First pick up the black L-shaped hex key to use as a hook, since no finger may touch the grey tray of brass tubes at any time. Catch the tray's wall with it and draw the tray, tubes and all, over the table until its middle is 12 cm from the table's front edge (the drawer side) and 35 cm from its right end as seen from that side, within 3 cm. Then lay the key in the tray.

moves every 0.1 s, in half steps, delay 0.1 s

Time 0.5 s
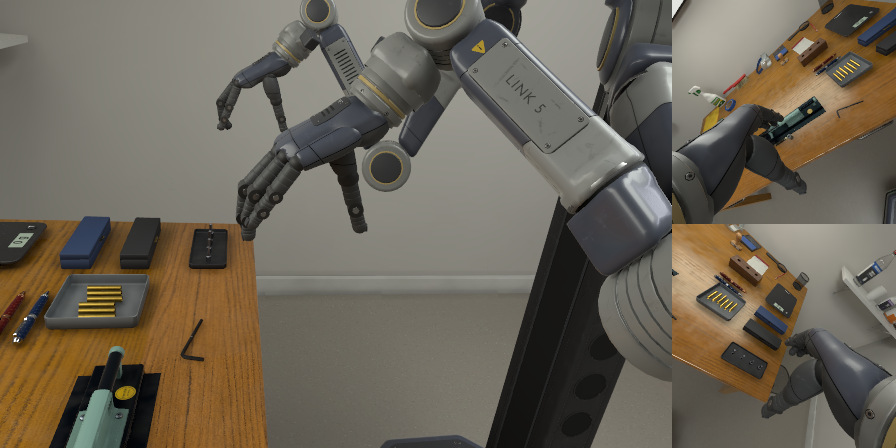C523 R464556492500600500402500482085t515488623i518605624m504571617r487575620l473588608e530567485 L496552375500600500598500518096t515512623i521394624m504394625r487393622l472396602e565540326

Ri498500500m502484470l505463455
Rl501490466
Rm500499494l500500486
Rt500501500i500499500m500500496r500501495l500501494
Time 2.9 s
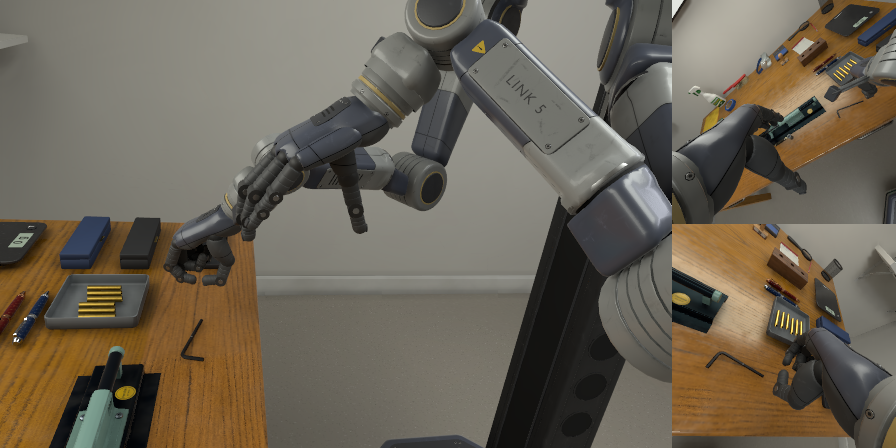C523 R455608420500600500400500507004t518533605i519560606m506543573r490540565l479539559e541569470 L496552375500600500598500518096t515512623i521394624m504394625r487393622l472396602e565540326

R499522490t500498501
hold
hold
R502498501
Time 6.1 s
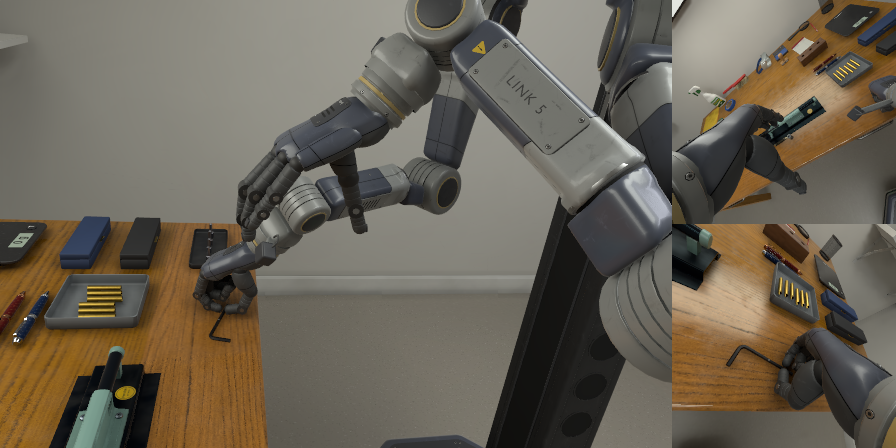C523 R464621430499600500401499514000t518537606i519555607m506544574r490540566l478539559e550573479 L496552375500600500598500518096t515512623i521394624m504394625r487393622l472396602e565540326

Ri501496500
Rt500501499i500498499
Rt501507495i501493495m500500497r500500498l501500498
R505506503t502513492i503488492r500500497
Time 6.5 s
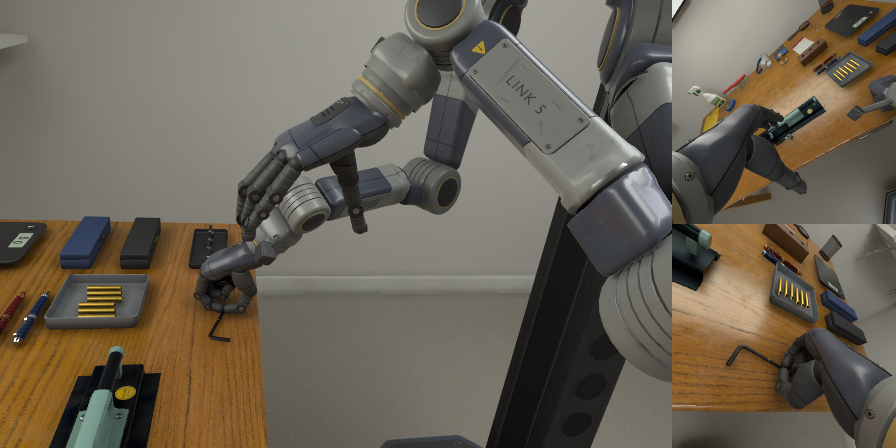C523 R464621430499600500401499514000t518538606i519554607m506544574r490540566l478539559e550573479 L496552375500600500598500518096t515512623i521394624m504394625r487393622l472396602e565540326

Rt502514492i503487492m500500497r500500497l501500497
Rm500500497r500500497
Rm500500497r500500497l501500498
Rm500500497r500500497l500500498
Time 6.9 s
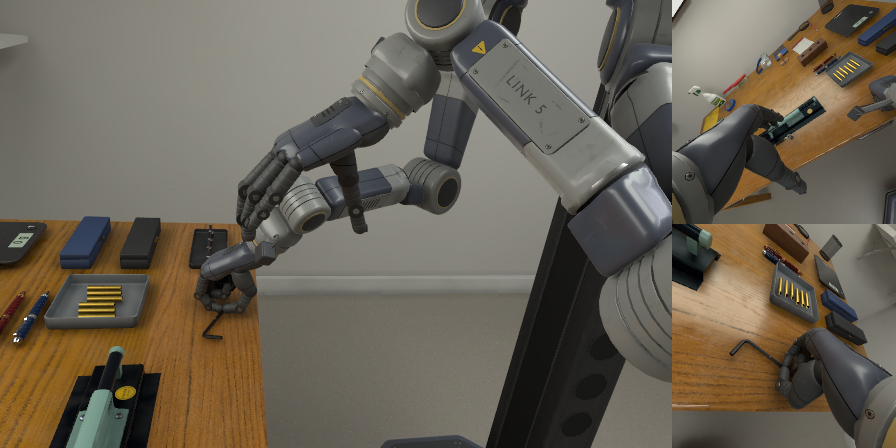C523 R464621430499600500401499513000t518540605i519554607m507544569r490540562l479539556e550573479 L496552375500600500598500518096t515512623i521394624m504394625r487393622l472396602e565540326

Rm500500497r500500497l500500498
hold
R505504503m500500497r500501497l500501498
R505500503
R505490503i503486491m500500497l500501498
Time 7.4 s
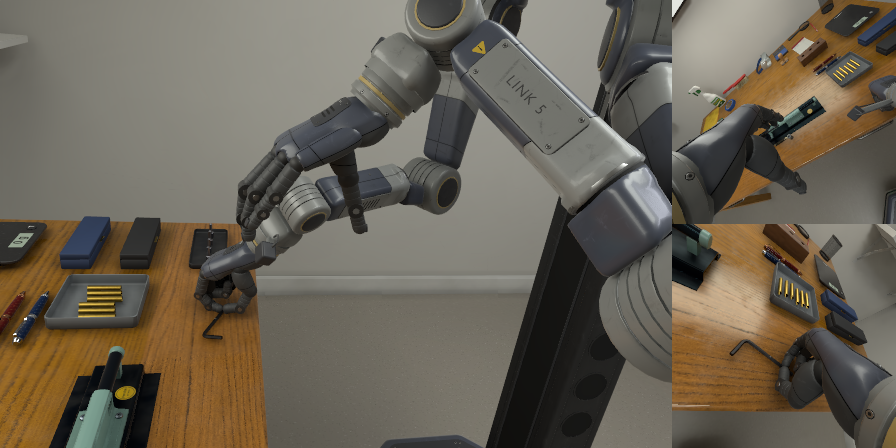C523 R464621430499600500401499514000t518540605i519554607m507544566r490540559l479540553e550573479 L496552375500600500598500518096t515512623i521394624m504394625r487393622l472396602e565540326

R503476503
R493460504503498503500m500501498r499501499l500501499
R465446510508492512500
R440440516513486521500
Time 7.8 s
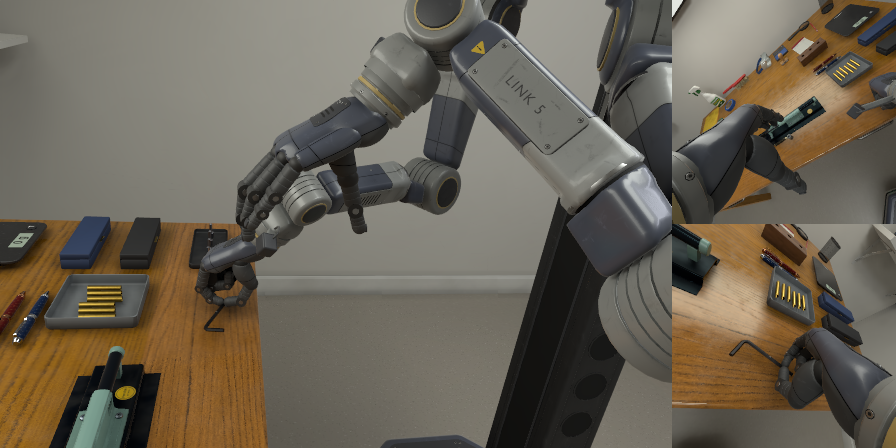C523 R463615430498600502401498512000t518539605i519553608m507544563r490541557l478541551e549573478 L496552375500600500598500518096t515512623i521394624m504394625r487393622l472396602e565540326

R423442521515482529500r500502499
R415452523517480535500
R410462527519476542500
R406470528520474546500
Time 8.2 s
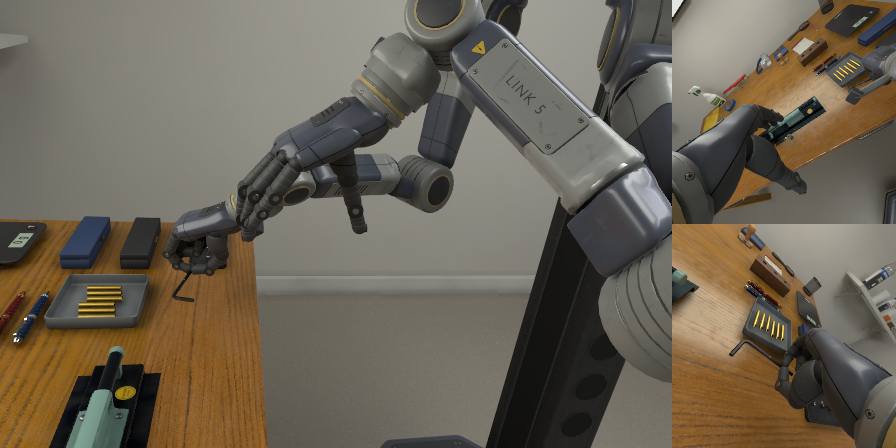C523 R444603435474596512403474497000t518539605i519553608m507545562r490543556l478542551e545572478 L496553375500600500598500518096t515512623i521394624m504394625r487393622l472396602e565540326

R406476528518472547500
R410478527516472545500
R431484521511476536500
R456490513507482523500
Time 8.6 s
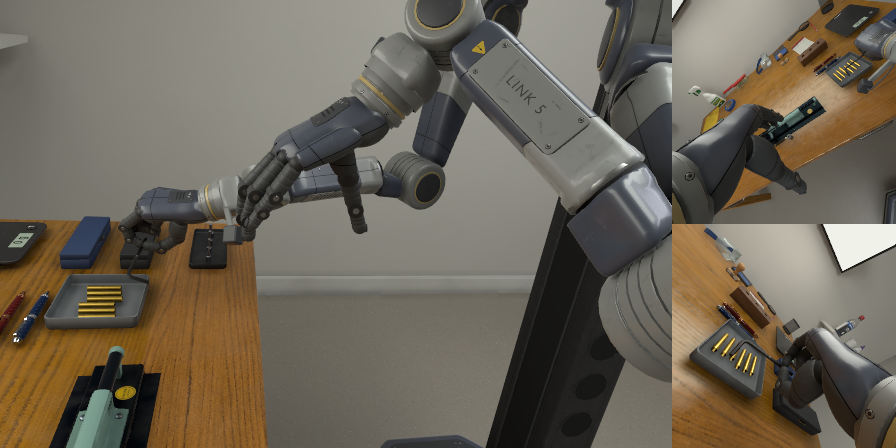C523 R423598441442580515420447473000t518539605i519553608m507545562r490543556l478542551e541571480 L496552375500600500598500518096t515512623i521394624m504394625r487393622l472396602e565540326

R481494508502490512500
hold
hold
hold
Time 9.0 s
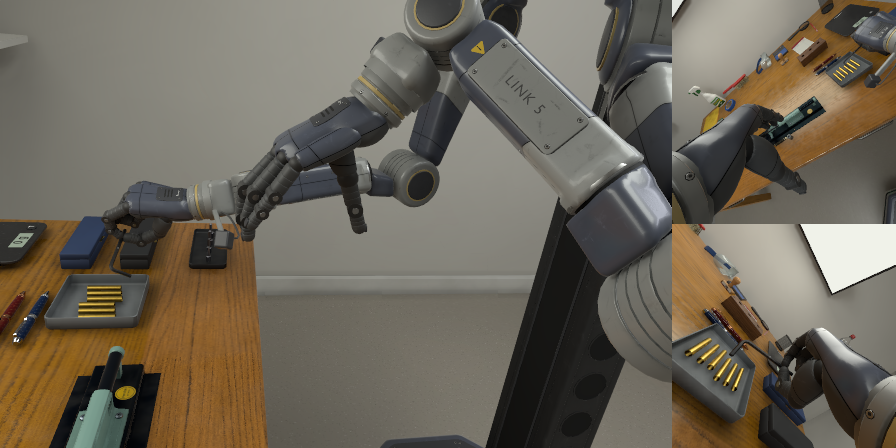C523 R418597442435575513426442467000t518539605i519553608m507545562r490543556l478542551e540571481 L496552375500600500598500518096t515512623i521394624m504394625r487393622l472396602e565540326

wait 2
R503498503
hold
Rt501512493i503486489
hold
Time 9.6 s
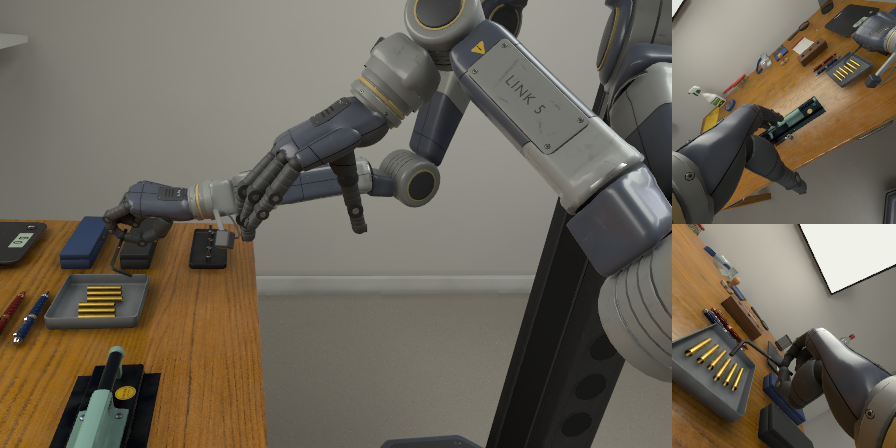C523 R418597442435575513426441467000t518539605i519553608m507545562r490543556l478542551e541571481 L496552375500600500598500518096t515512623i521394624m504394625r487393622l472396602e565540326

hold
R502500501505500503500
R500504500509500503500
R499510498514498506500
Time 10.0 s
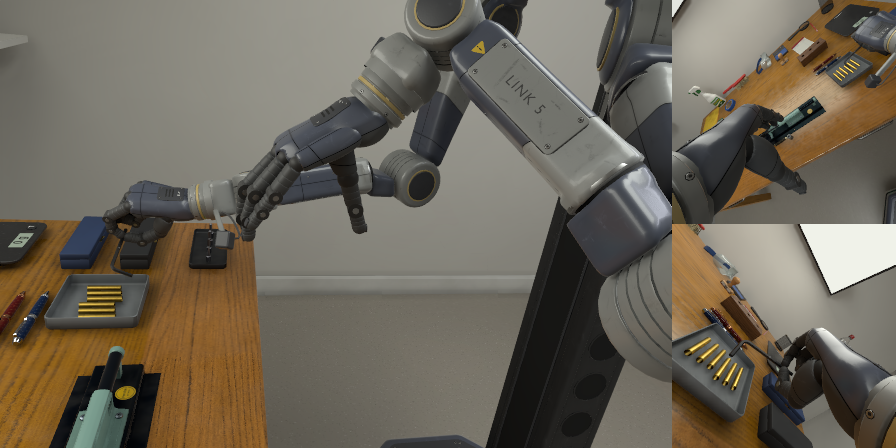C523 R418597442435574514426441467000t518539605i519553608m507545562r490543556l478542551e541571481 L496552375500600500598500518096t515512623i521394624m504394625r487393622l472396602e565540326

R498512499522498510500
R498520499522498510500
R498528499517498508500
R502532501510498505500
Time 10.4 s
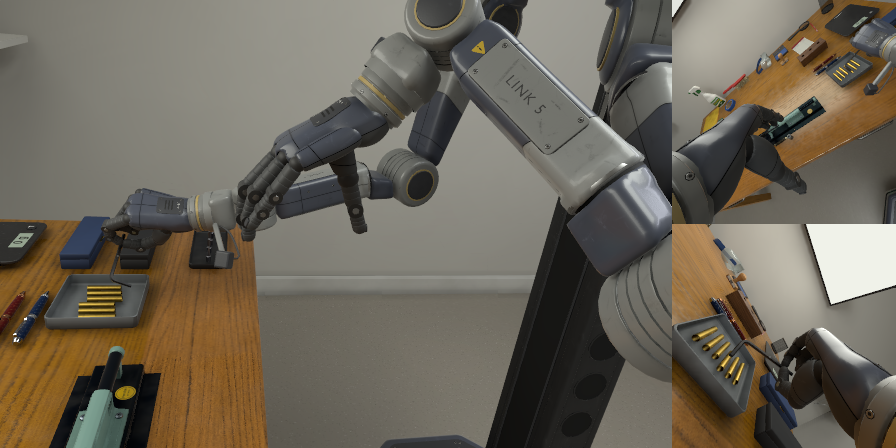C523 R417601442430567524431443456000t518539605i519553608m507545562r490543556l478542551e539570480 L496552375500600500598500518096t515512623i521394624m504394625r487393622l472396602e565540326

R507532502
R518522505
R531508507
R543500506
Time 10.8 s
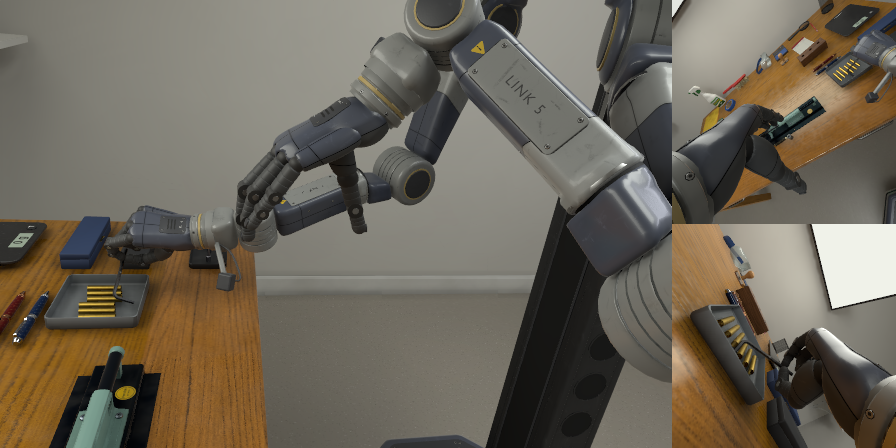C523 R420607442428565525432443454000t518539605i519553608m507545562r490543556l478542551e541571482 L496553375500600500598500518096t515512623i521394624m504394625r487393622l472396602e565540326

R550498506
R552498507
R552500507
R552500505
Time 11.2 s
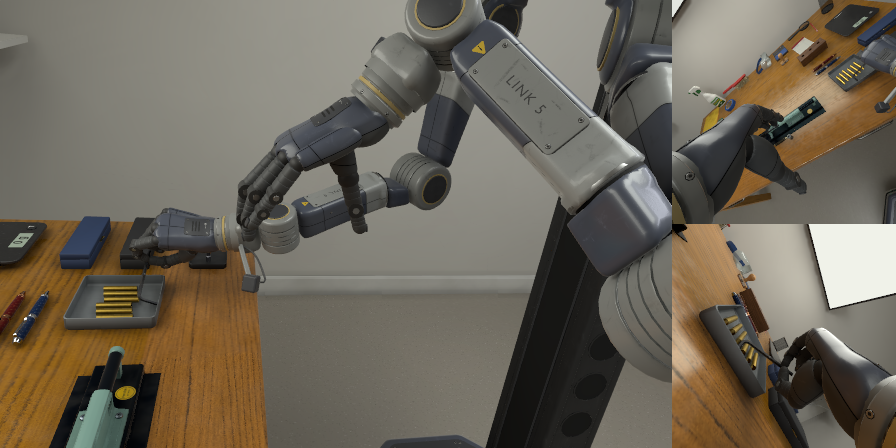C523 R430607443428565525432443454000t518539605i519553608m507545562r490543556l478542551e551574486 L496552375500600500598500518096t515512623i521394624m504394625r487393622l472396602e565540326

R551500504
R552498505
R554498507
R554500505
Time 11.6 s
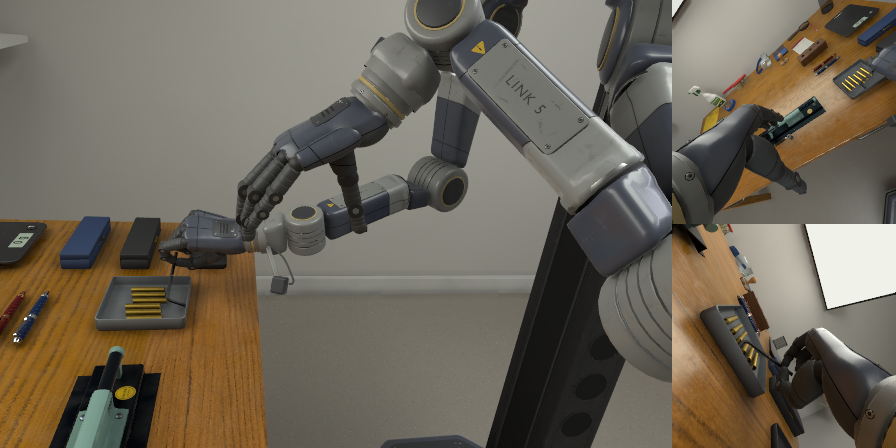C523 R442607444428565525432443454000t518539605i519553608m507545562r490543556l478542551e560575490 L496552375500600500598500518096t515512623i521394624m504394625r487393622l472396602e565540326

R552500505t500512494
R543498504
R530498504
R518500503
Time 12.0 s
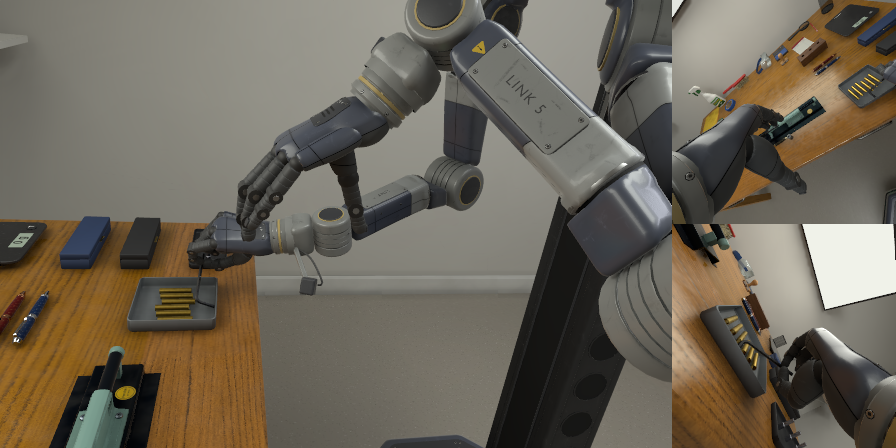C523 R451607445428565525432443454000t518539605i519553608m507545562r490543556l478542551e566575493 L496552375500600500598500518096t515512623i521394624m504394625r487393622l472396602e565540326

hold
hold
R501498502
R498486501
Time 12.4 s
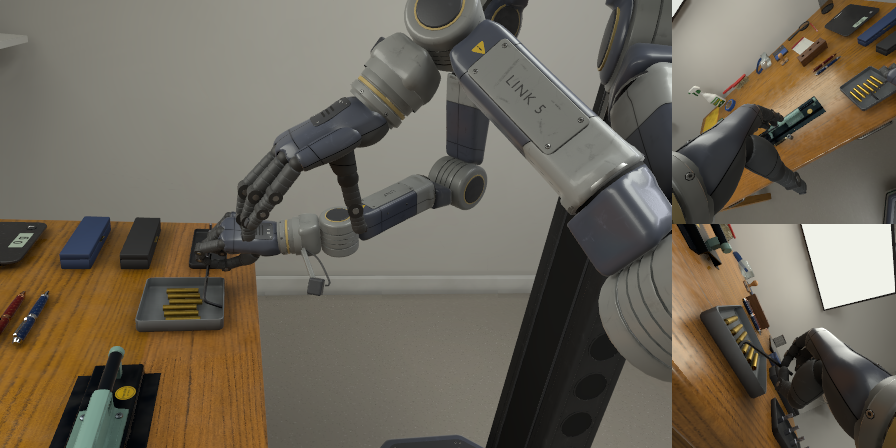C523 R453607445428565525432443454000t518539606i519553608m507545562r490543556l478542551e567575494 L496553375500600500598500518096t515512623i521394624m504394625r487393622l472396602e565540326

R494474500499502498500
R489466497495504489500
R486466494488506481500i503485488
R483478486480508468500
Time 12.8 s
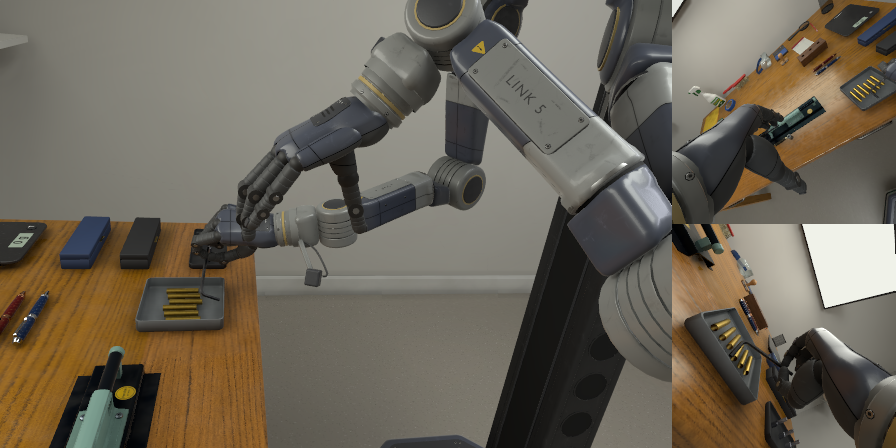C523 R451602444431568525429445456000t518539606i519553608m507545562r490543556l478542551e566575493 L496552375500600500598500518096t515512623i521394624m504394625r487393622l472396602e565540326

R484494482475510459500
R485514477474508454500
R487530477476504453500
R488538481477502457500
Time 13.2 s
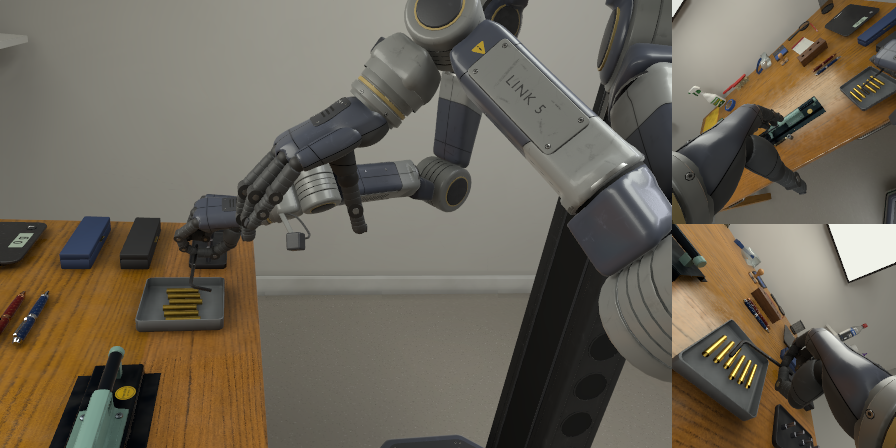C523 R448603439459590514411464470000t518539606i519553608m507545562r490543556l478542551e554575487 L496553375500600500598500518096t515512623i521394624m504394625r487393622l472396602e565540326

R489542484480500462500
R493542490486498473500
R496540495491500484500
R499530498495500491500
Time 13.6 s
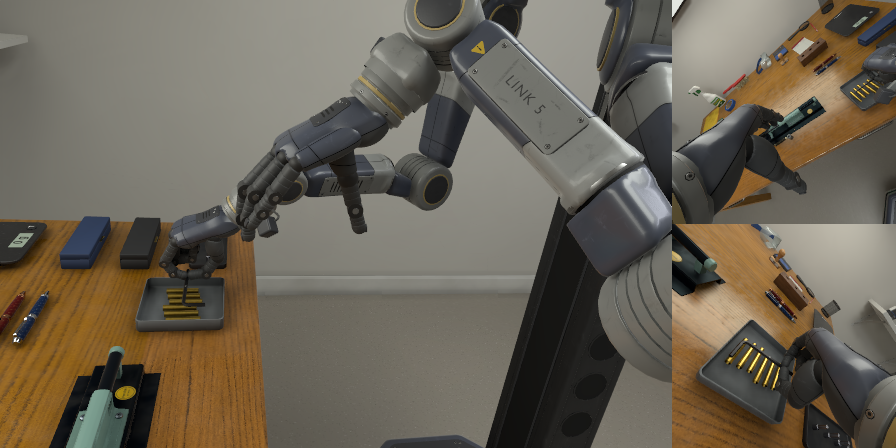C523 R447611436481598504405482473000t518539606i519553608m507545562r490543556l478542551e547573484 L496553375500600500598500518096t515512623i521394624m504394625r487393622l472396602e565540326

R502520499496500495500t500511495
hold
hold
hold
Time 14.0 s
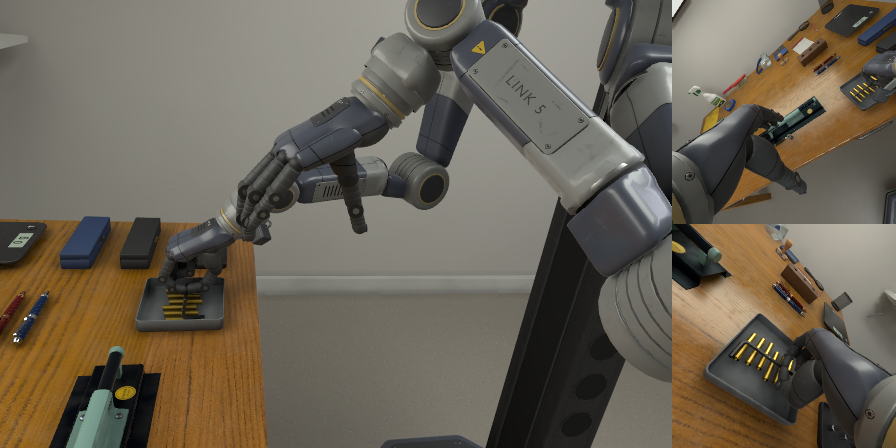C523 R447616435486599501404486474000t518539606i519553608m507545562r490543556l478542551e546573484 L496552375500600500598500518096t515512623i521394624m504394625r487393622l472396602e565540326

hold
Rt500506497i501492494
Rt500500499i500499500
Rt500498500i500501500
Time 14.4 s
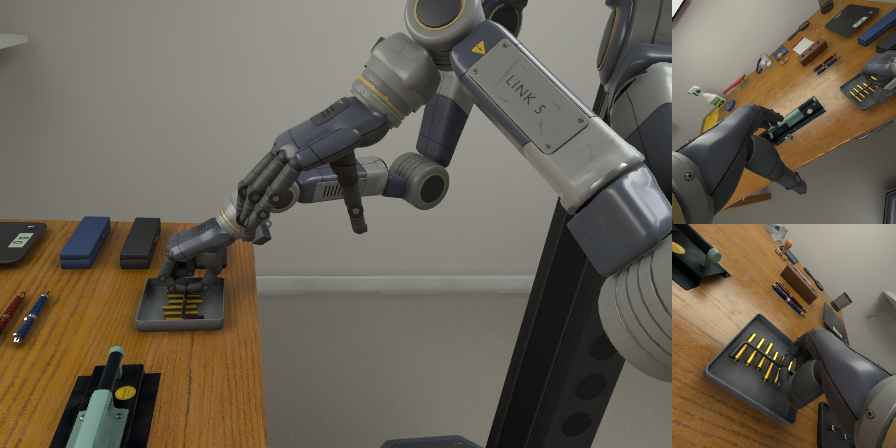C523 R447616435486599501404486474000t518539606i519553608m507545562r490543556l478542551e546573484 L496552375500600500598500518096t515512623i521394624m504394625r487393622l472396602e565540326

R501500502t500497500i500503500
Rt500496501i500505500
Rt500495501i499507500m500499503r500499502l500499501
Rt500497500m500499507r500496504l500499504
